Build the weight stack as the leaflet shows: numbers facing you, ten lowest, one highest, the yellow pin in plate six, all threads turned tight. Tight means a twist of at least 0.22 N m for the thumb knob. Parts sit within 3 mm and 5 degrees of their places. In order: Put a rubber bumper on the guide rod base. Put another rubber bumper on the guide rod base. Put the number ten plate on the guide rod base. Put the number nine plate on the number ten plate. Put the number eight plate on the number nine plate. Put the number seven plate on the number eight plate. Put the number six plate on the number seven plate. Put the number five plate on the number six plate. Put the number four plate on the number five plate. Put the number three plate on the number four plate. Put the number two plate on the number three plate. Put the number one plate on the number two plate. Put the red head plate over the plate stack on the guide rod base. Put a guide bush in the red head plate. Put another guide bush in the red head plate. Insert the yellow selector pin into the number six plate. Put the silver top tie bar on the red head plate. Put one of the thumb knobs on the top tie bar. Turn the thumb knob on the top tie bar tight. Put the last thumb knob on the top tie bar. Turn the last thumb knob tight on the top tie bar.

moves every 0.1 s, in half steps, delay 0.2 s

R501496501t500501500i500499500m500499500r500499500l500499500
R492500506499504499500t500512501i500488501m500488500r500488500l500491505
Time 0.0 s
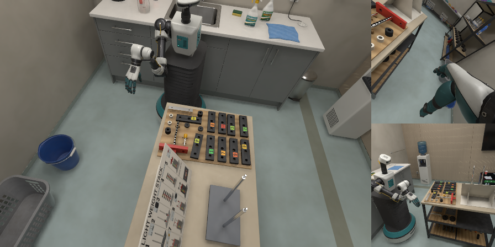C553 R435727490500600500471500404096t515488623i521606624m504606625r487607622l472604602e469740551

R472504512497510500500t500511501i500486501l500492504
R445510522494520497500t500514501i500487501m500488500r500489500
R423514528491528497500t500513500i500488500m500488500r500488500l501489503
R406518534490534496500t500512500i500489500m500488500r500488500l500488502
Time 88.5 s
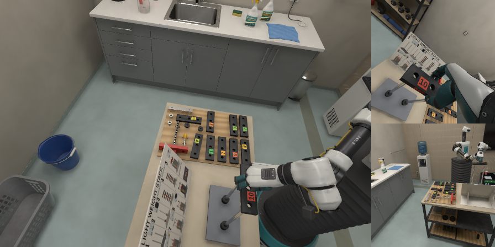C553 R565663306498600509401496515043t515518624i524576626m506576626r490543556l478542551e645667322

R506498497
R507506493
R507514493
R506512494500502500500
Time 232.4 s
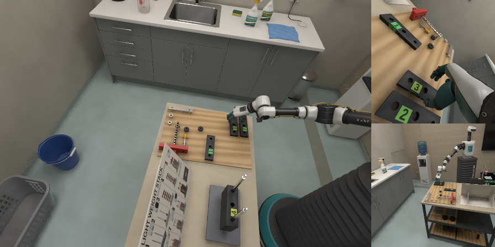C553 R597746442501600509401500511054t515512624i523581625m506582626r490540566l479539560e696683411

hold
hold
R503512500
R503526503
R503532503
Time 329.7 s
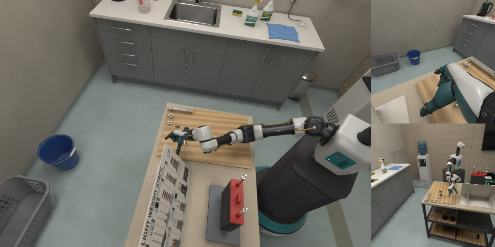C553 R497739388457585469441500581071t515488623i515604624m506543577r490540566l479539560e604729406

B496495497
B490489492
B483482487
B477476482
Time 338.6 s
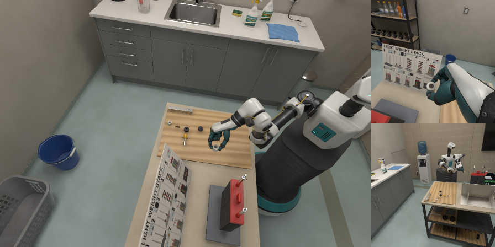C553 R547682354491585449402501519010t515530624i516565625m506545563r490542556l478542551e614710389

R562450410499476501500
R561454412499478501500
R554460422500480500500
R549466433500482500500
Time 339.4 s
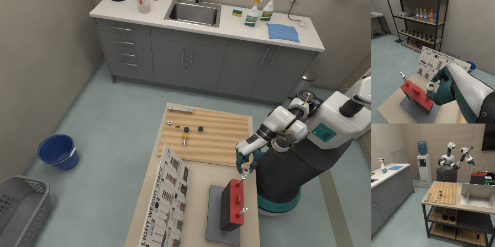C553 R567667322506585448400501491010t515530624i516565625m506545563r490542556l478542551e627693372

hold
hold
R503508500
R504518499
R504528499
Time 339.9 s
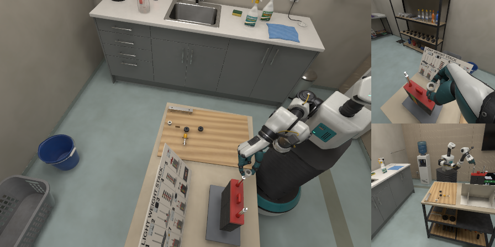C553 R568666321506585447401500489010t515530624i516565625m506545563r490542556l478542551e628692371

R504528499
R503526500
R503522500
R503512500
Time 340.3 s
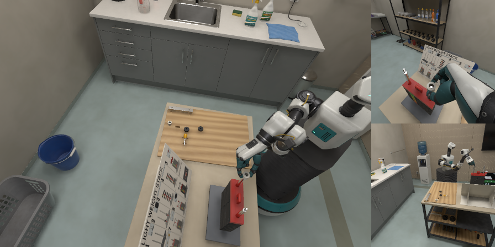C553 R568672321506585447401500489010t515530624i516565625m506545563r490542556l478542551e629697371

hold
R503496500501500501500
hold
hold
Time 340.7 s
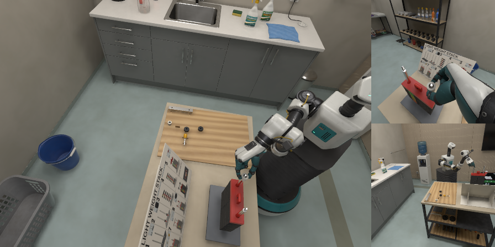C553 R568675321506585447401500489010t515530624i516565625m506545563r490542556l478542551e629700371

R503516500
R503540500
R503564500
R503572500
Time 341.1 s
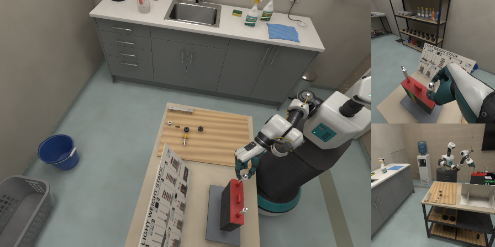C553 R568677321505585447401500489010t515530624i516565625m506545563r490542556l478542551e630701371

R503566500
R503550500
R503532500
R503524500
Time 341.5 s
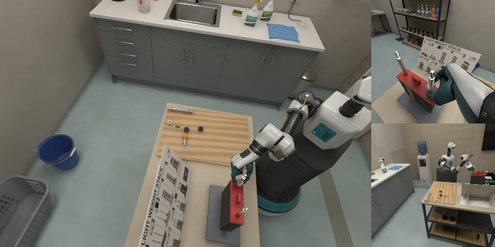C553 R568691321505585447401500489010t515530624i516564625m506545563r490542556l478542551e633713372

R503512500
hold
hold
Rt501506499i501494499
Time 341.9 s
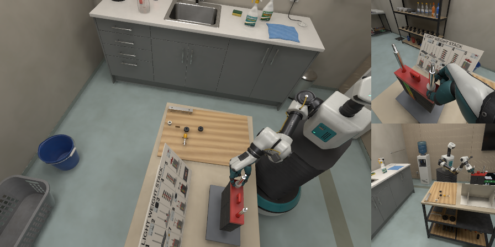C553 R568696321505585447401500489011t515529624i516565626m506545563r490542556l478542551e635717373

Rt500499500i500499500
Rt500498500i500502500
Rt500496500i500504500
Rt500491500i500509500m500499503r500499502l500499501
Rm500499507r501497503l501498505
R504496499m500498507r500499506l500499503
Rm500500506l501498505
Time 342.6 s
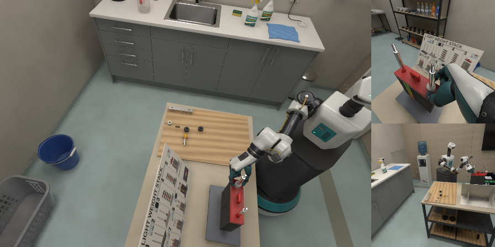C553 R568696321506585447401500489020t515523625i516571626m506544564r490541557l478542551e635717373

Ri499500500m500500505r500499503l500499504
Rr500500502
R503488506r500500502l500500502
R502472516m500500501r500500502
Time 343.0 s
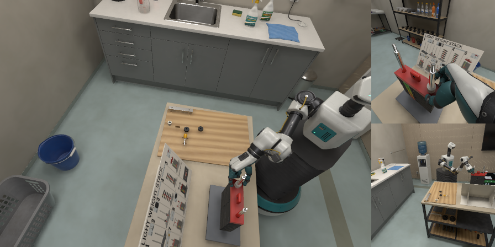C553 R568696321506585447401500489025t515519624i515574626m506543573r490540563l478539557e635717373

R493460535500502500500t500498500i500502500r500500502l501500501
R481458557500504500500r500500502
R466470575500508500500
R454490587500510500500
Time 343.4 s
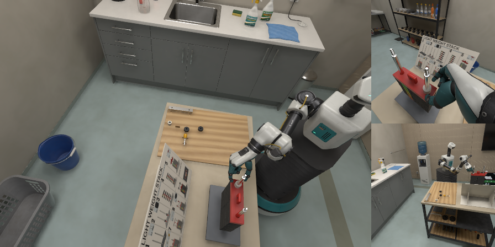C553 R567691326505585447400500490026t515518624i515575626m506543574r490540565l479539559e632715373

R447512591501512499500
R445524591501514499500
R446528590503514500500
R446532590503514500500
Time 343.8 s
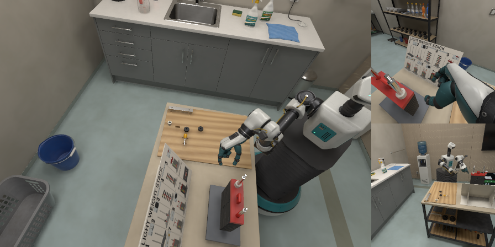C553 R557691343502585447400501498028t515517624i515576626m506543574r490540566l479539559e622716383

R446532590503514500500
R446534587503514500500
R446534587501514501500
R447536588500516500500
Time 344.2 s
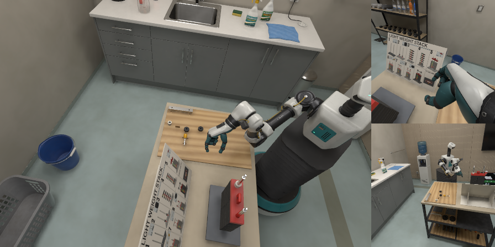C553 R545698362497586449400501508028t515517624i515576626m506543574r490540566l479539559e613722398

R449536590500516500500
R447536588503514500500
R447536588503514500500
R450536588503514500500
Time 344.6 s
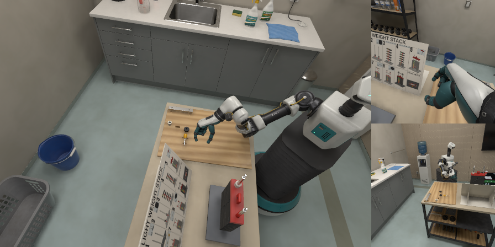C553 R533706380492586450402501518028t515517624i515576626m506543574r490540566l479539559e608727416

R453538588501514501500
R452538590500516500500
R452538590500516500500
R452538590500514500500
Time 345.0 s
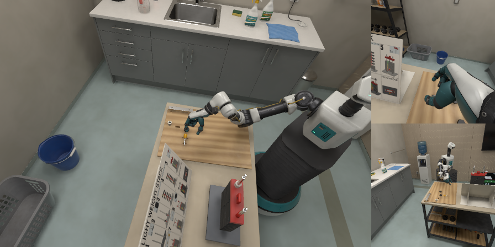C553 R522714399487587452404501528028t515517624i515576626m506543574r490540566l479539559e606729435

R453542591501514501500
R454542590500514503500
R456542591500514503500
R457542590499514501500
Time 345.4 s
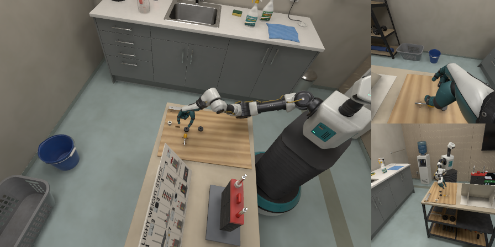C553 R511723417483587454407501537028t515517624i515576626m506543574r490540566l479539559e606728450

R460546587499514501500
R460550584497514503500
R464552574499514504500
R470550560499512504500
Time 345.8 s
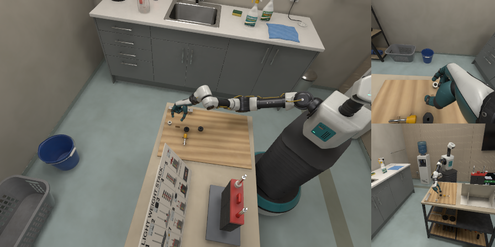C553 R502734435478586455411501546028t515517624i515576626m506543574r490540566l479539559e608726461

R479544538500508503500
R488532521499506501500
R496520507
hold
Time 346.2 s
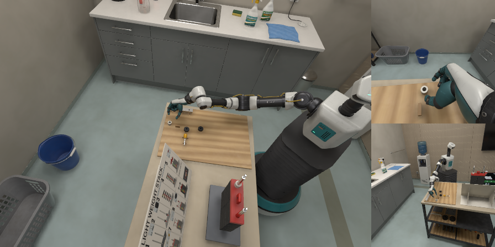C553 R496744447473585455414500552028t515517624i515576626m506543574r490540566l479539559e608726463

R503498500
hold
hold
R500508494
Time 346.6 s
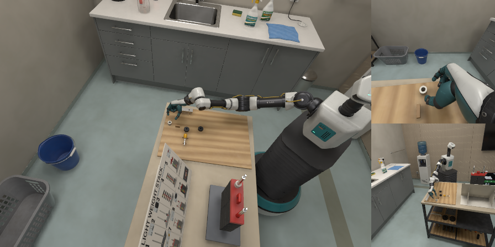C553 R495746447473585455415500553028t515517624i515576626m506543574r490540566l479539559e608726462

R496520487
R494526483
R494526483500500503500
R494524486
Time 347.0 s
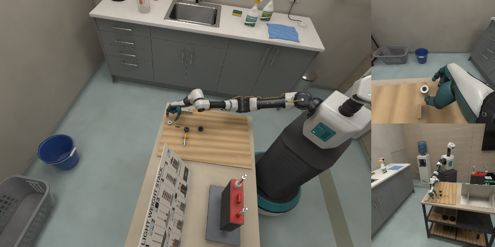C553 R494749446473585455415501553028t515517624i515576626m506543574r490540566l479539559e608727460

R494522486
R496516487
R500512489
R500504494
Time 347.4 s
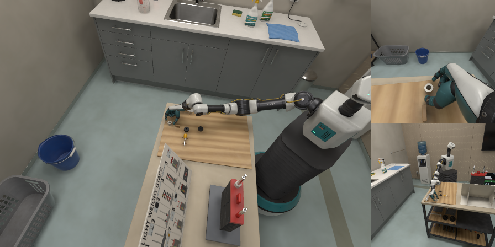C553 R492755443472585455415500553028t515517624i515576626m506543574r490540566l479539559e607728455

hold
hold
R506496500t500506500i500494500
hold
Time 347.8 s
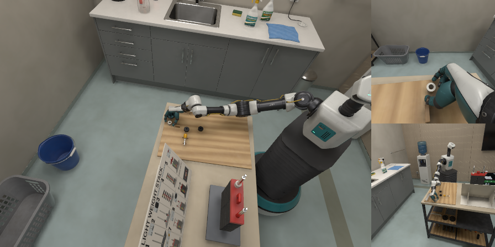C553 R491757442472585455415500553028t515517624i515576626m506543574r490540566l479539559e607728453

Ri500494500
Rt500505500i500494500
Rt500504500i500494500
Rt500504500i500494500
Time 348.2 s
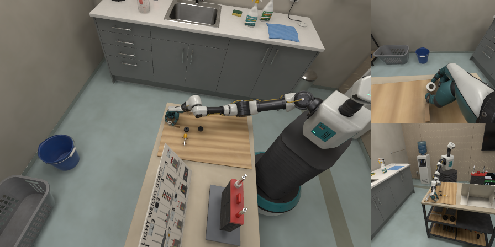C553 R491757442472585455415500553019t515523624i515570626m506543574r490540566l479539559e607728453

Rt500505500i501493500
Rt500505500i501493500
Rt500501499i500497499
Rt500505499i500494498m500500499r500500499
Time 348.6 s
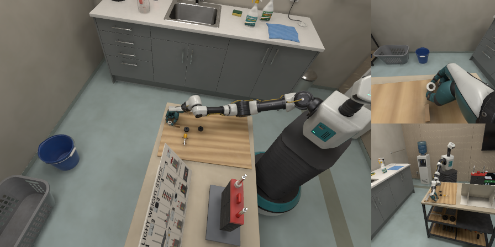C553 R491757442472585455415500553011t515527625i515564626m506543574r490540566l479539559e607728453

Rt500510497i501490496m500500497r500500497l500500498
Rt501513497i502489497
Ri502489497m500500497r500500497l501500497
Rt502513497m500500497r500500497
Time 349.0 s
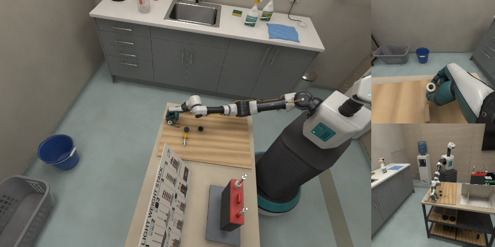C553 R491757442472585455415500553010t515527624i515562625m506544572r490540564l479539558e607728453

Rm500500497r500500497l501501498
Rt501512497i501488496m500500497r500500497l500500498
hold
Rm500500497r500501497l500500498
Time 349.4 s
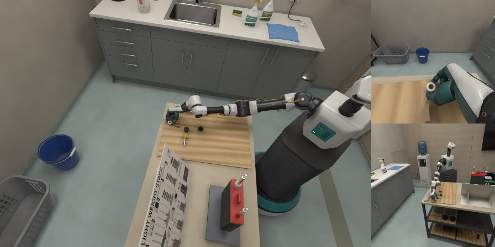C553 R491757442472585455415500553010t515528624i516562626m507544569r490540561l479540555e607728453

R503486500
R503470500m500500497r500501498l500501498
R506448500500498500500
R510428498500492500500
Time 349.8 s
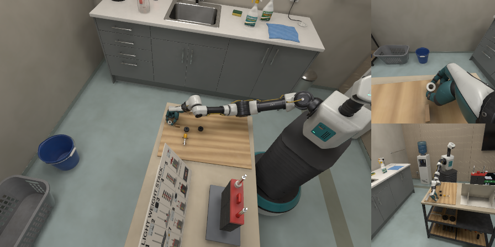C553 R491756442472585455415500553010t515528624i515562625m507544566r490540558l479540553e607728453

R517420494501482499500m500501498r500501499l500501499
R527430490500472497500
R535446487501464496500
R538454487501462496500r499501499
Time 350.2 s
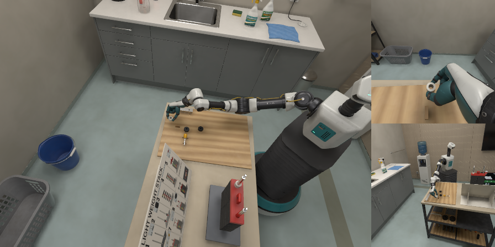C553 R493743441476585453411500546010t515528624i515562625m507544563r490541557l478541552e606725456

R541460487501460496500
R541462487500460497500
R544464487500460497500
R544466487500462497500
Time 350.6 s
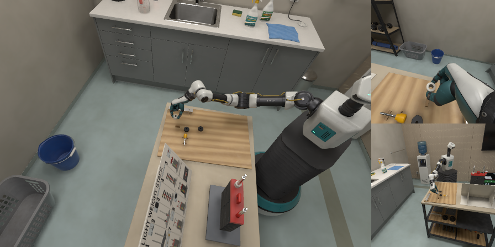C553 R501734438492586450402502520010t515528624i515562625m507545562r490542556l478542551e606721463

R544468487500462497500
R545468488499462499500
R547468487499462499500
R549468487499462499500
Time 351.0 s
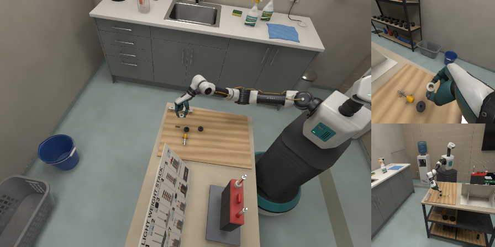C553 R510728435507586450400504493010t515528624i515562625m507545562r490542556l478542551e606716469

R549468487499460499500
R551470488497460500500
R551470488497462500500
R552470489497462500500
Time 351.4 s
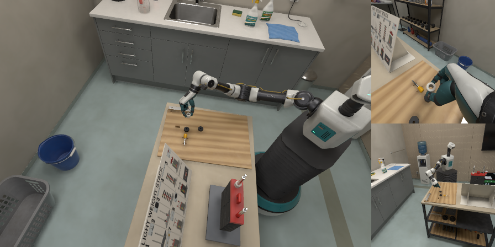C553 R520723432521586453406504466010t515528624i515562625m507545562r490542556l478542551e606712472

R554470488499462501500
R554472488499462501500
R554472488497462500500
R554472488497462500500
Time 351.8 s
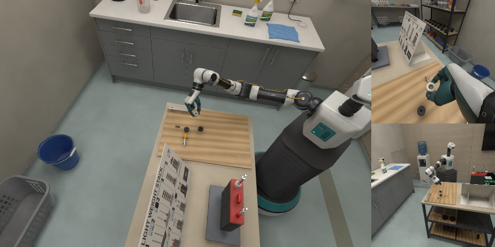C553 R530718430532586459418503442010t515528624i515562625m507545562r490542556l478542551e607709475

R549474489497466500500
R544478492497470500500
R534482494497476500500
R525486494499484501500
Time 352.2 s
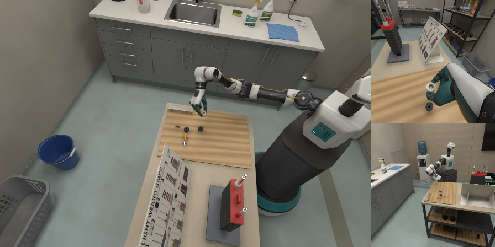C553 R540713428541585467436501423010t515528624i515562625m507545562r490542556l478542551e606707475

R517492497500490500500
hold
R506496500
R504496499
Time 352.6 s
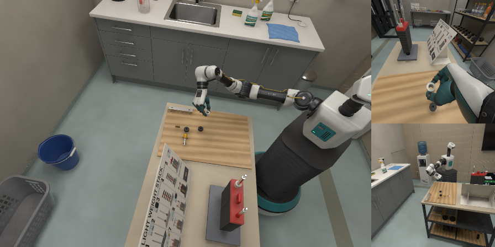C553 R544711427544585471444501417010t515528624i515562625m507545562r490542556l478542551e606707474

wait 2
R504490501
R504478501499500501500e500484497
R506464500e503470494
R506452500e504456490
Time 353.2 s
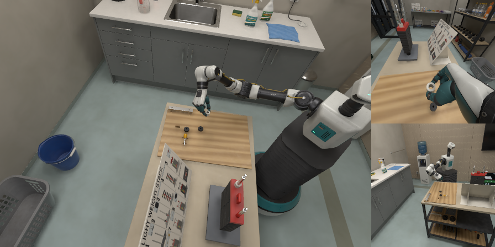C553 R544711427544585471444501417010t515528624i515562625m507545562r490542556l478542551e605707474

R506448500e501452484
R503442500e498448482
R503440500e498448482
R503446500e500450486
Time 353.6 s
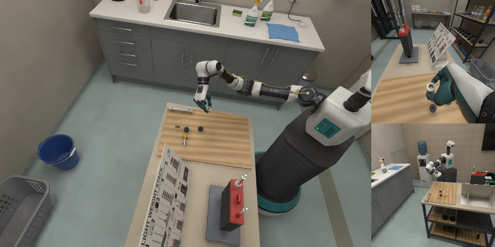C553 R545702428544585470444500417010t515528624i515562625m507545562r490542556l478542551e606699473

R504454499e501452487
R504450499e501450487
R504452499e501450490
R503454500e501450490
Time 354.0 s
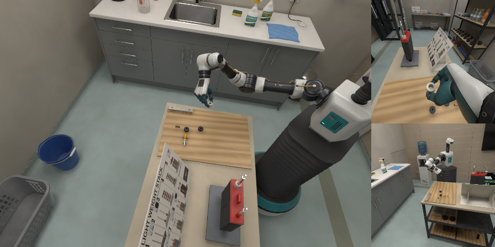C553 R544691428544585470444500417010t515528624i515562625m507545562r490542556l478542551e606688469

R503454500e503450491
R504452499e501450490
R504452499e501450490
R504452499e501450493
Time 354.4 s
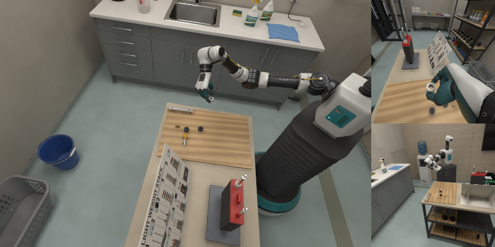C553 R544682428544585470444500417010t515528624i515562625m507545562r490542556l478542551e606678467

R503454500e501450493
R504458499e501452493
R504456499e501452493
R504456499e501452496
